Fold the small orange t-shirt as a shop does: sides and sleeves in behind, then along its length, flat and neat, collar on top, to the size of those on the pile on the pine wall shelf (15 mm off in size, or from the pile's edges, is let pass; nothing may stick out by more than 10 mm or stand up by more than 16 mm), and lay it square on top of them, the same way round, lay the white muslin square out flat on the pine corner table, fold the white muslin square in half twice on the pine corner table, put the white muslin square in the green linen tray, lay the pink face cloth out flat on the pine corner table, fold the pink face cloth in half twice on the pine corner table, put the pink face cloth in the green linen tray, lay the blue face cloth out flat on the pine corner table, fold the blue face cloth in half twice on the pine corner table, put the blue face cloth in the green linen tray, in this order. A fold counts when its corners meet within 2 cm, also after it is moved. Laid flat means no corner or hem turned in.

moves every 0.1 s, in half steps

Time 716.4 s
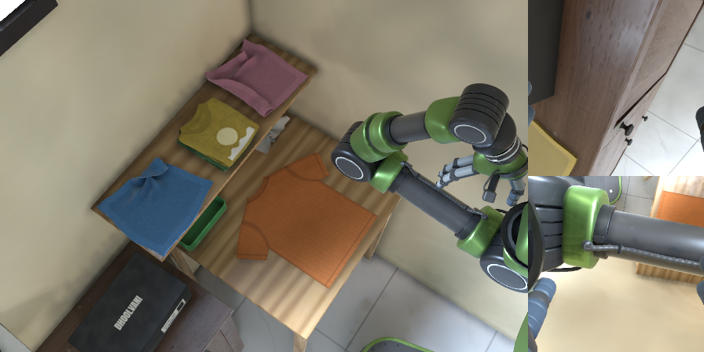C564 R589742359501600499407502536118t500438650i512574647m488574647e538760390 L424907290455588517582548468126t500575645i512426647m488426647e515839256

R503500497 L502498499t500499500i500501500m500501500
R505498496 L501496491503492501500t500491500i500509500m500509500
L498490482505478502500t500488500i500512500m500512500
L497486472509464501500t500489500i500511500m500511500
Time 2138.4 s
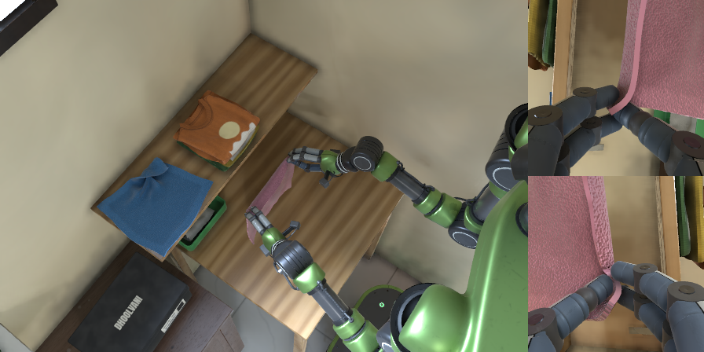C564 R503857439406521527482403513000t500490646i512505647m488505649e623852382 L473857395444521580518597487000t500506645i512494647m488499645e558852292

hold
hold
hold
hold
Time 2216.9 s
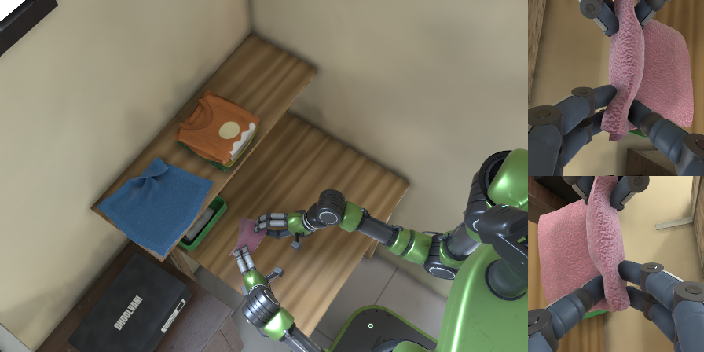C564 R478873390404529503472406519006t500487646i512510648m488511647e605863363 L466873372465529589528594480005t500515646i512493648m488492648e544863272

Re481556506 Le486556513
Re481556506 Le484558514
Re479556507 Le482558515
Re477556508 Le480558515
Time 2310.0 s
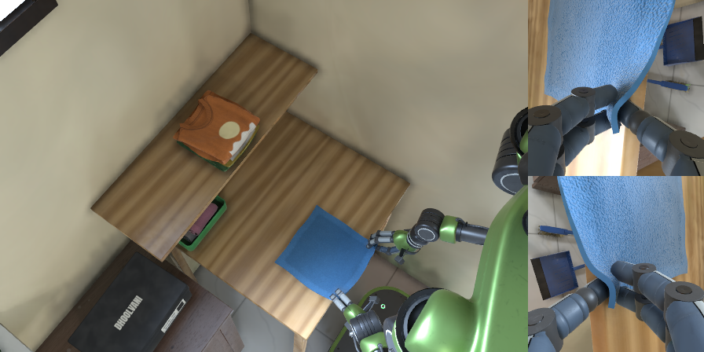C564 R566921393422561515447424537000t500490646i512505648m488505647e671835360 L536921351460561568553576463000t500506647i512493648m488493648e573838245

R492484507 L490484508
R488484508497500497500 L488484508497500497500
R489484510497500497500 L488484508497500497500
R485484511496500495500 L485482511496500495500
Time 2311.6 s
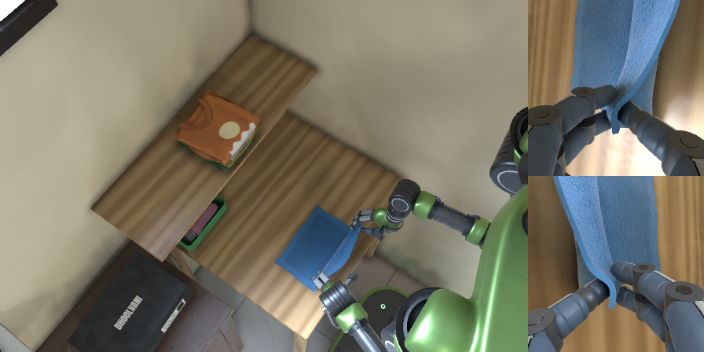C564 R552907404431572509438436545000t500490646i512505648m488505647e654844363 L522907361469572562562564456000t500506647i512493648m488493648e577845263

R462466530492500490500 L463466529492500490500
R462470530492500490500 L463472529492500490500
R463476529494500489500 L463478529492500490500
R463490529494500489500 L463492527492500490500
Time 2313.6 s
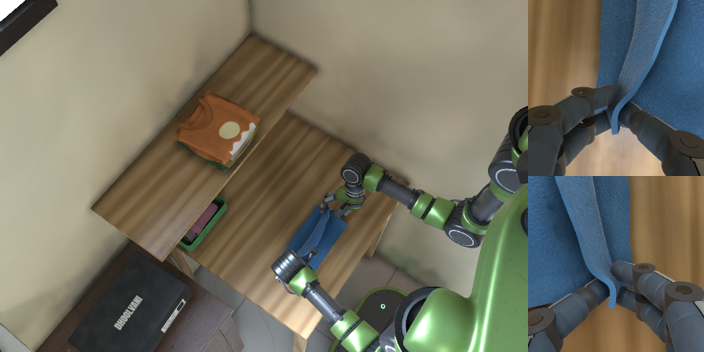C564 R531915421445583499428453551000t500490646i512504648m488505647e621852383 L501915378483583553572547449000t500506647i512493648m488493648e556852294

R490510508 L492510507
L493506504
hold
hold
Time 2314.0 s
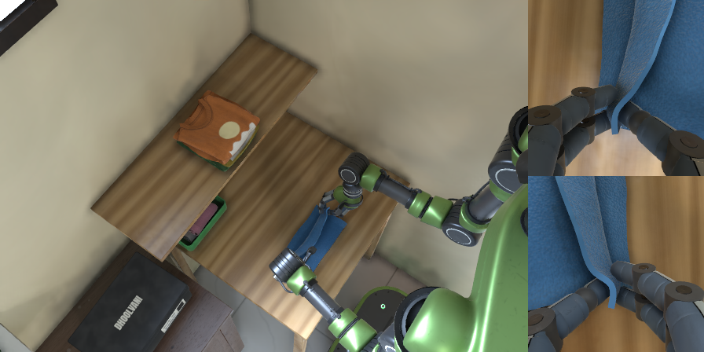C564 R529916422445583499428453551000t500490646i512504648m488505647e619851384 L500917379483583553572547449000t500506647i512493648m488493648e555851295

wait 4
L504498499
R503498497
L503498497
hold
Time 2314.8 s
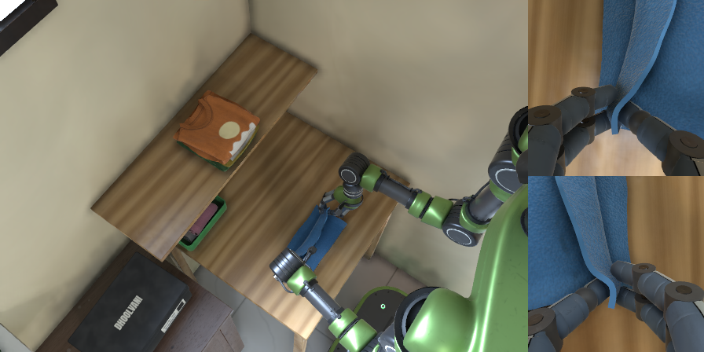C564 R530916422445583499428453551000t500490646i512504648m488505647e619851384 L500916379483583553572547449000t500506647i512493648m488493648e555851295

hold
hold
R499498503 L500500500
R497498503 L499500503
R496500506 L498500505
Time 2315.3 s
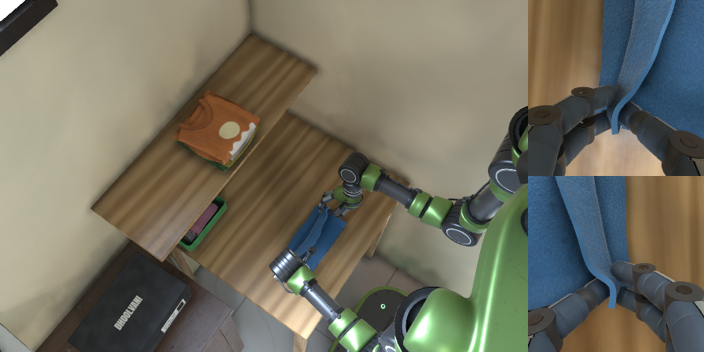C564 R529916422445583499428453551000t500490646i512504648m488505647e619851384 L500917379483583553572547449000t500506647i512493648m488493648e555851295

R496504506 L496502506
R496506506 L495506504
R497510503 L497508503
R498512501 L498512501
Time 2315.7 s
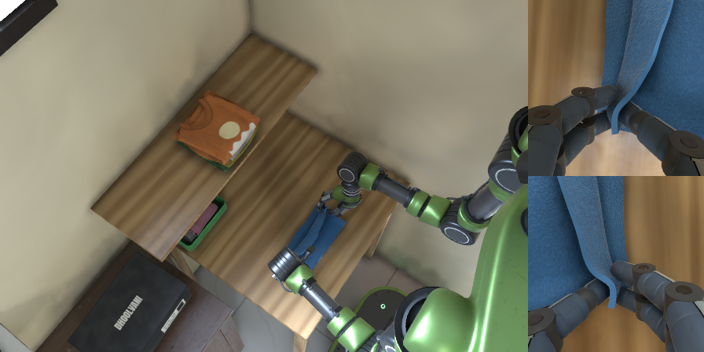C564 R529917423445583499428453551000t500490646i512504648m488505647e618851385 L499918380483583553572547449000t500506647i512493648m488493648e554851296

R500512500 L500514500
R500514500 L502514499
R502514499 L501514497
hold
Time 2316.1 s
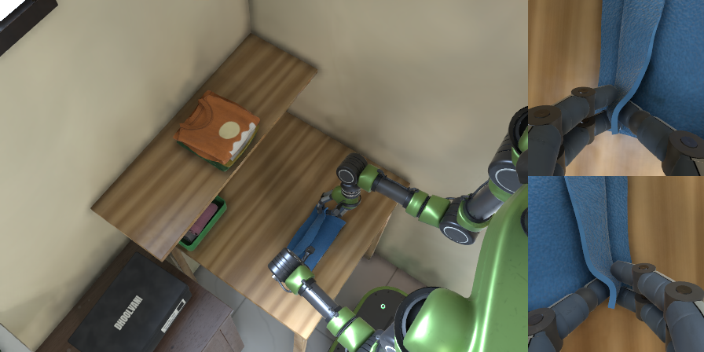C564 R528920423445583499428453551000t500490646i512504648m488505647e617851385 L499920380483583553572547449000t500506647i512493647m488493648e553851297

L501506497
hold
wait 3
R498498501t500513494i500489495m500492496 L499498503t500486493i500510495m500510495
R494496502t500501498i500503498m500504499 L497496503t500501497i500498498m500498498
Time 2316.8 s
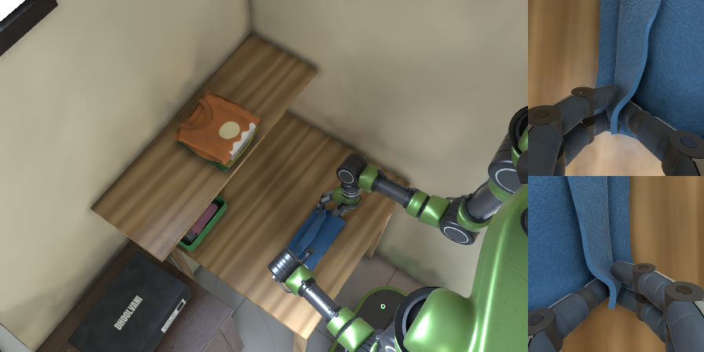C564 R528920423445583499428453551000t500490646i512504648m488505647e617851385 L499920380482583553572547449000t500506647i512493647m488493648e553851297

R493494504t500486499i500518499m500518500 L494494506t500517499i500484499m500484499
R493494504t500481500i500521499m500522500 L492494507t500523499i500480499m500479499
R493494504t500480500i500523499m500521500 L492494507t500523500i500480500m500479500
R493494504t500488500i500513500m500512500 L491492505i500489500m500488500
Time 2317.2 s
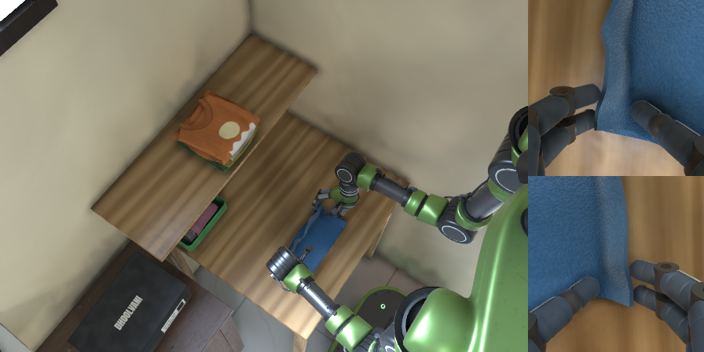C564 R527919424445583499428453551030t500476645i512522647m488523647e616851386 L497920381483583553572547449030t500524645i512476646m488476646e552851298

R493496504t500493500i500506500m500505500 L491494505t500510499m500496500
R493496504t500495500 L491494505t500507500
R493496504 L491494505
R491494505 L491494505
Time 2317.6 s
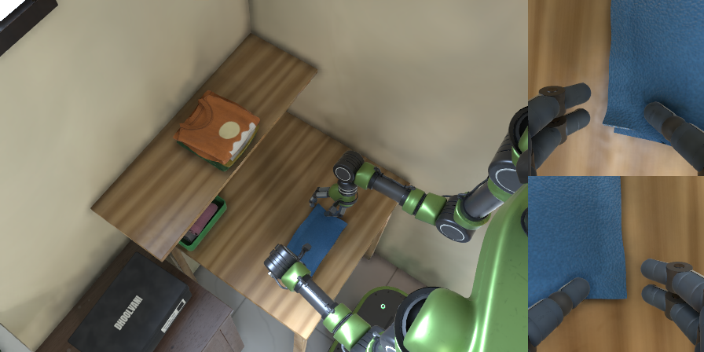C564 R526919425445583499428453551042t500469645i512528647m488528647e615851387 L496919382483583553572547449043t500532645i512472646m488472646e551851299

R491494505t500498501 L492494507
R491494505t500499501 L492494507t500500501
R495496504t500500501 Lt500499501
Rt500501500 Lt500498501
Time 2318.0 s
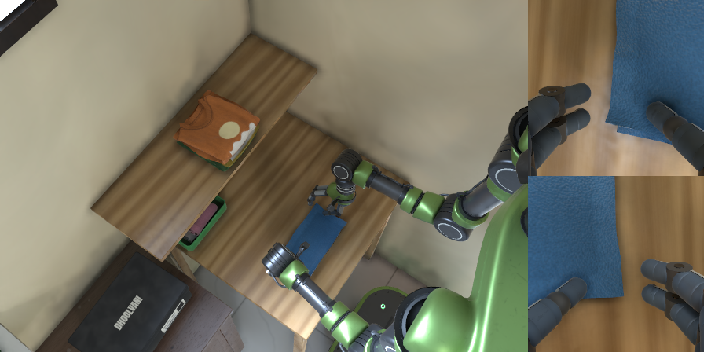C564 R525918426445583499428453551043t500468646i512528647m488528647e614851388 L494918383483583553572547449044t500533646i512472646m488472646e550851300

Rt500502500 Lt500497500
Rt500502500 Lt500497500
Rt500502500 Lt500497500
Rt500502500
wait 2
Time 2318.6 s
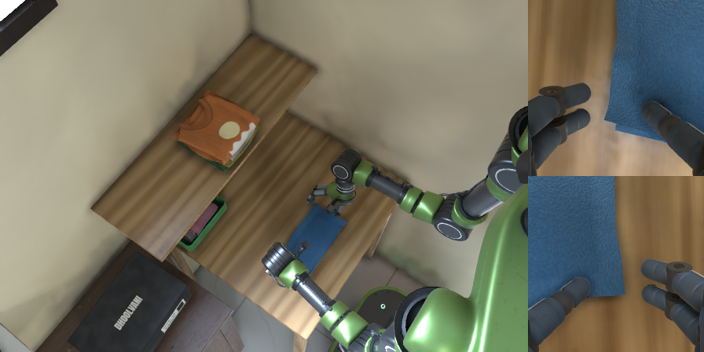C564 R524918426445583499428453551040t500471646i512528647m488528647e613851388 L494918383483583553572547449040t500529646i512472646m488472646e550851301

R502488499500504500500 L502488499
R504480499499508498500 L502478499498500501500
R504476499498518494500 L504474499
R506478498497528492500 L504478499497498499500
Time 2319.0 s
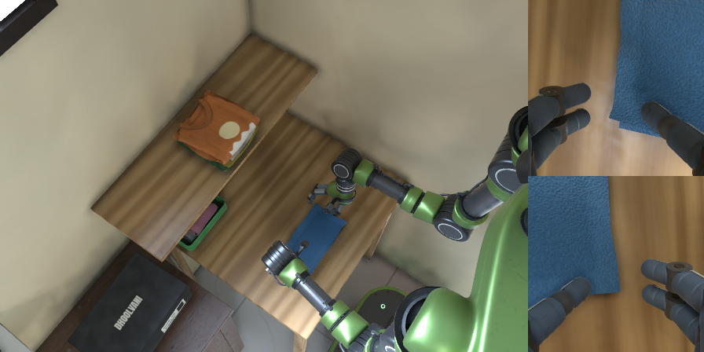C564 R525915426446584502430454555040t500471646i512528647m488528647e614851387 L494915383482584552572547449040t500529646i512472646m488472646e550851300

R506486498497536491500 L506486498497498499500
R508492497497540491500 L506492500
R508498497494540489500 L506496500497500499500
R508500497494540489500 L506498500497500499500
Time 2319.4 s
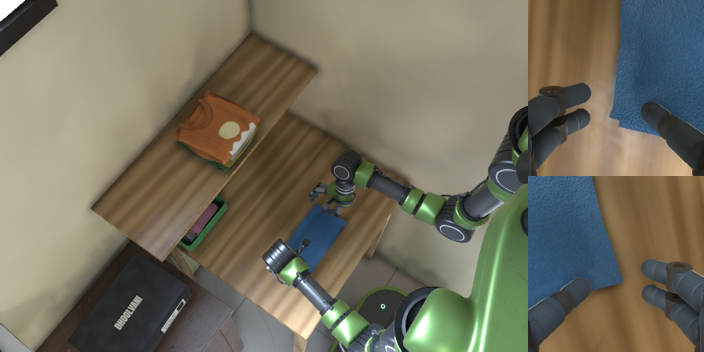C564 R526914426451587510440459568040t500471646i512528647m488528647e615851386 L495914383483584551573546449040t500529646i512472646m488472646e550851301

R508500497494540489500 L506498498497500499500
R508500497497540491500 L506500498497500499500
R508500497497540491500 L506500498497498499500
R507500496497540491500 L506500498
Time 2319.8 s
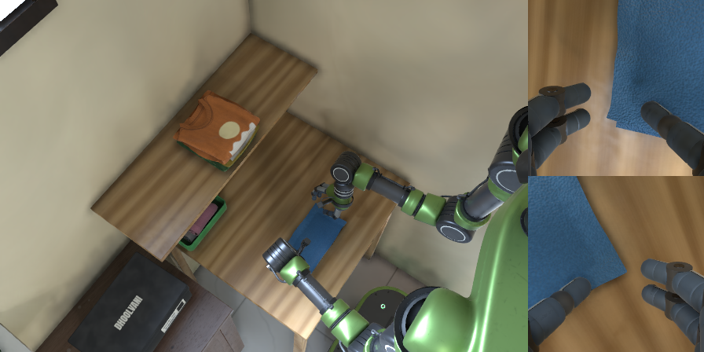C564 R527915426459590517454463581040t500471646i512528647m488528647e615851386 L496914383483585550573545448040t500529646i512472646m488472646e550851301

R509500495496540489500 L506500498497498499500
R509500495496540489500 L506500498
R509500495494540489500 L506498500496500499500
R509500495495540491500 L506498500
